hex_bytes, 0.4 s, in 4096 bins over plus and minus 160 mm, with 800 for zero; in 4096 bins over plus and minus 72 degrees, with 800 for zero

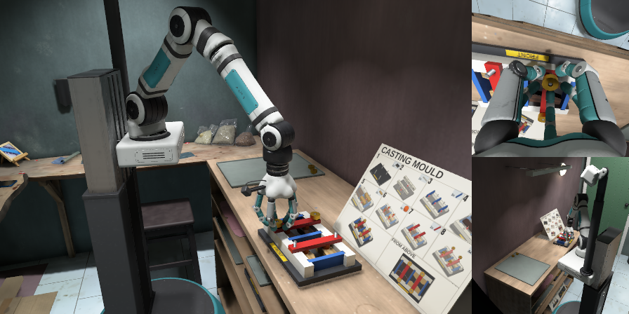R 100 499 870, 0 100 0, 44 0 90, 39, tips 0 -27 147, 26 -8 147, 16 22 146, -16 22 147, -26 -9 147. Base. Camera 584, -1 33 94, 100 3 0

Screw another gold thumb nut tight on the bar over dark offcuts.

7FE7FE7F87FE7F92E6C18800800800800800800800800800800800800800800800800800800
